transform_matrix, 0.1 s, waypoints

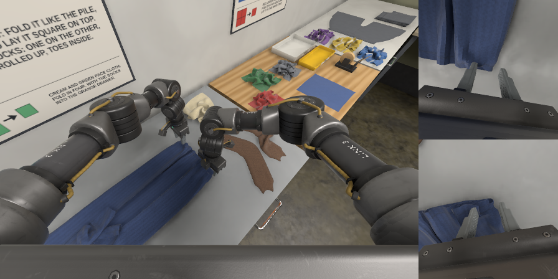R 460 -9 860, 0 0 -100, -72 -70 0, 42. L 625 141 859, 0 0 -100, 74 67 0, 42. Base. Head 0 54. Camera 123 0 1552, 58 0 -81, 0 -100 0
right matrix: 0.695 -0.719 -0.004 0.460 -0.719 -0.695 0.005 -0.009 -0.006 -0.001 -1.000 0.860; gripper: 0.042
left matrix: -0.672 0.740 -0.003 0.625 0.740 0.672 0.000 0.141 0.002 -0.002 -1.000 0.859; gripper: 0.042
base: 0.000 0.000 0.000
head: 0.001 0.950

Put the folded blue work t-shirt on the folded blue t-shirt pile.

right matrix: 0.697 -0.717 -0.004 0.456 -0.717 -0.697 0.005 -0.003 -0.006 -0.001 -1.000 0.850
left matrix: -0.668 0.745 -0.003 0.621 0.745 0.668 0.001 0.146 0.003 -0.002 -1.000 0.850
head: 0.014 0.938
